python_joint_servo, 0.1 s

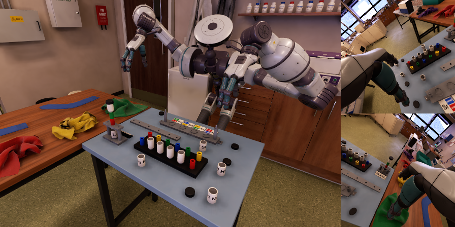R joints 20 134 37 119 102 -57 58, 658 -218 1151, 0 0 -100, 100 0 0, 119, tips 21 -14 152, 30 130 154, 6 130 155. L joints 118 63 -47 113 73 -98 41, 706 340 1111, 0 0 -100, -100 0 0, 119, tips 22 14 152, 33 -129 154, 8 -130 154. Torso joints 285. Camera 1387 544 1374, -73 -52 -45, -59 81 1
right.servo_j([0.354, 2.343, 0.638, 2.085, 1.788, -1.001, 1.012])
right.gripper.move(0.119)
right.move_thumb(0.021, -0.014, 0.152)
right.move_index(0.030, 0.130, 0.154)
right.move_middle(0.006, 0.130, 0.155)
left.servo_j([2.052, 1.101, -0.824, 1.974, 1.272, -1.708, 0.723])
left.gripper.move(0.119)
left.move_thumb(0.022, 0.014, 0.152)
left.move_index(0.033, -0.129, 0.154)
left.move_middle(0.008, -0.130, 0.154)
torso.move(0.285)

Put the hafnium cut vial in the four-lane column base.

left.servo_j([2.052, 1.099, -0.824, 1.971, 1.271, -1.708, 0.722])
left.move_index(0.034, -0.129, 0.154)
